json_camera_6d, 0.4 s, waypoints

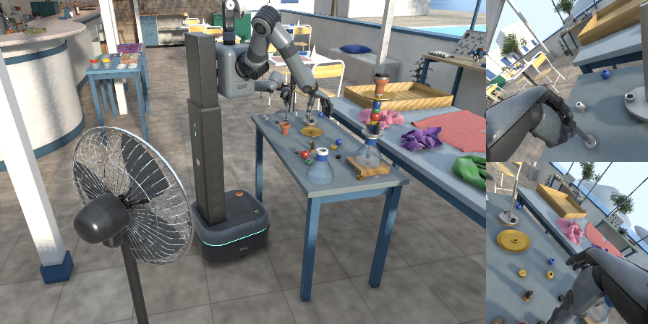R 372 -249 1714, 2 89 45, 88 -23 41, 96, tips 17 -13 122, 29 106 123, 6 107 125, -18 107 121. L 285 -389 2248, 10 87 47, -52 46 -73, 9, tips 17 -35 123, 25 -62 125, 6 -60 123, -14 -43 56. Base. Camera 1492, -1 -89 -45
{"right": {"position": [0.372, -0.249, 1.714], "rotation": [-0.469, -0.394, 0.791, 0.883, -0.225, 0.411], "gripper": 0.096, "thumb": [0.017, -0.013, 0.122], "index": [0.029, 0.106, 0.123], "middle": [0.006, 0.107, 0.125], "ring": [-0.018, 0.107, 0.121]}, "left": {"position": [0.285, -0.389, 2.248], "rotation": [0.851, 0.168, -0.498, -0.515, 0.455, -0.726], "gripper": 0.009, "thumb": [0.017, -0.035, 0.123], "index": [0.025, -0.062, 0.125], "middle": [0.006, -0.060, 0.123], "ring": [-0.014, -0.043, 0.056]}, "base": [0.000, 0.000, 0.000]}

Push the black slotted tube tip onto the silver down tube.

{"right": {"position": [0.375, -0.249, 1.716], "rotation": [-0.469, -0.394, 0.791, 0.883, -0.223, 0.413], "gripper": 0.096, "thumb": [0.017, -0.013, 0.122], "index": [0.029, 0.106, 0.124], "middle": [0.006, 0.107, 0.125], "ring": [-0.018, 0.107, 0.121]}, "left": {"position": [0.281, -0.356, 2.263], "rotation": [0.856, 0.177, -0.485, -0.511, 0.428, -0.745], "gripper": 0.000, "thumb": [0.023, -0.074, 0.102], "index": [0.023, -0.040, 0.116], "middle": [0.006, -0.042, 0.114], "ring": [-0.013, -0.042, 0.056]}, "base": [0.000, 0.000, 0.000]}
